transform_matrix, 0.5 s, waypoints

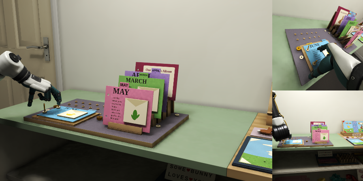R 297 -356 77, 28 8 -96, 40 -91 4, 96, tips 15 -11 123, 24 103 125, 6 104 125, -10 40 66, -22 39 60. Base. Camera -801 -975 400, 95 20 -23, 20 -98 -1
matrix: 0.871 0.405 0.278 0.297 0.398 -0.914 0.081 -0.356 0.287 0.040 -0.957 0.077; gripper: 0.096; thumb: 0.015 -0.011 0.123; index: 0.024 0.103 0.125; middle: 0.006 0.104 0.125; ring: -0.010 0.040 0.066; little: -0.022 0.039 0.060
base: 0.000 0.000 0.000

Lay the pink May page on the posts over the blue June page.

matrix: 0.864 0.479 0.153 0.290 0.487 -0.874 -0.014 -0.376 0.127 0.086 -0.988 0.080; gripper: 0.068; thumb: 0.015 0.008 0.125; index: 0.024 0.086 0.126; middle: 0.006 0.086 0.125; little: -0.021 0.039 0.060
